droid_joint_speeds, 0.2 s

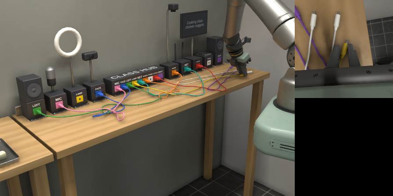R joints 34 52 -22 91 -18 29 82, 377 -526 18, -18 -43 -88, -93 38 0, 16. Torso joints 502. Camera -73 1084 497, 50 -79 -35, -85 -53 -3

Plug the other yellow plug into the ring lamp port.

[0.00, 0.00, 0.00, 0.00, 0.00, 0.00, 0.00, 0.85, 0.000]
